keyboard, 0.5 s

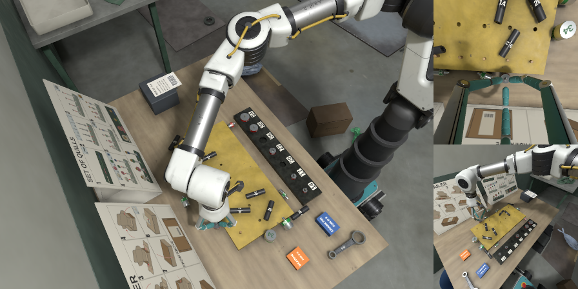R -36 891 242, 0 100 1, 9 1 -100, 17, tips 0 -15 200, 13 7 200, -13 7 200. Base. Camera 946, -3 87 50, 100 4 0

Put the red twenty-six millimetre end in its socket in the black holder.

> f19 x1
